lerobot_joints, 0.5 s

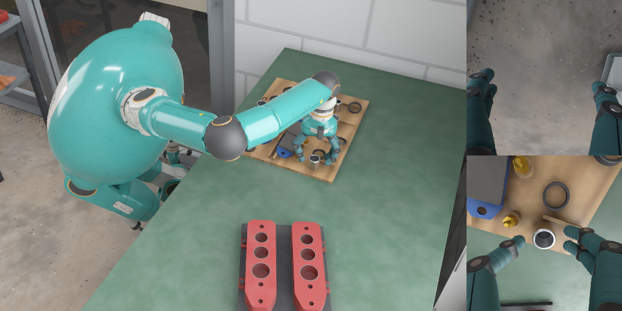R joints 140 86 -98 99 109 -89 48, 528 -309 896, 1 0 -100, 99 -13 1, 52, tips 0 -35 146, 12 34 147, -12 34 147. L joints 11 37 -45 66 -164 26 -46, 85 354 217, 0 0 -100, 0 -100 0, 126, tips 0 75 145, 12 -74 147, -12 -74 147. Torso joints 310. Base. Camera 242 -1273 1812, 5 73 -68, 100 -7 0
{"right_j1.pos": 139.9, "right_j2.pos": 86.3, "right_j3.pos": -97.9, "right_j4.pos": 99.4, "right_j5.pos": 109.0, "right_j6.pos": -88.9, "right_j7.pos": 47.6, "right_grip.pos": 41, "right_thumb_x.pos": 0.0, "right_thumb_y.pos": -34.6, "right_thumb_z.pos": 145.7, "right_index_x.pos": 11.5, "right_index_y.pos": 34.0, "right_index_z.pos": 146.9, "right_middle_x.pos": -11.5, "right_middle_y.pos": 34.0, "right_middle_z.pos": 146.9, "left_j1.pos": 11.1, "left_j2.pos": 37.3, "left_j3.pos": -45.2, "left_j4.pos": 65.6, "left_j5.pos": -164.0, "left_j6.pos": 26.3, "left_j7.pos": -46.1, "left_grip.pos": 100, "left_thumb_x.pos": 0.0, "left_thumb_y.pos": 75.1, "left_thumb_z.pos": 145.4, "left_index_x.pos": 11.5, "left_index_y.pos": -74.1, "left_index_z.pos": 146.5, "left_middle_x.pos": -11.5, "left_middle_y.pos": -74.1, "left_middle_z.pos": 146.5, "t1.pos": 309.7, "forward.pos": 0.0, "left.pos": 0.0, "turn_left.pos": 0.0}

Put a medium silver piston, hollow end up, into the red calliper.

{"right_j1.pos": 139.6, "right_j2.pos": 86.4, "right_j3.pos": -98.0, "right_j4.pos": 99.6, "right_j5.pos": 108.8, "right_j6.pos": -88.5, "right_j7.pos": 47.7, "right_grip.pos": 34, "right_thumb_x.pos": 0.0, "right_thumb_y.pos": -29.7, "right_thumb_z.pos": 145.7, "right_index_x.pos": 11.5, "right_index_y.pos": 29.0, "right_index_z.pos": 146.9, "right_middle_x.pos": -11.5, "right_middle_y.pos": 29.0, "right_middle_z.pos": 146.9, "left_j1.pos": 11.1, "left_j2.pos": 37.3, "left_j3.pos": -45.2, "left_j4.pos": 65.5, "left_j5.pos": -164.0, "left_j6.pos": 26.3, "left_j7.pos": -46.2, "left_grip.pos": 100, "left_thumb_x.pos": 0.0, "left_thumb_y.pos": 75.1, "left_thumb_z.pos": 145.4, "left_index_x.pos": 11.5, "left_index_y.pos": -74.1, "left_index_z.pos": 146.5, "left_middle_x.pos": -11.5, "left_middle_y.pos": -74.1, "left_middle_z.pos": 146.5, "t1.pos": 309.7, "forward.pos": -0.3, "left.pos": -0.1, "turn_left.pos": 0.0}
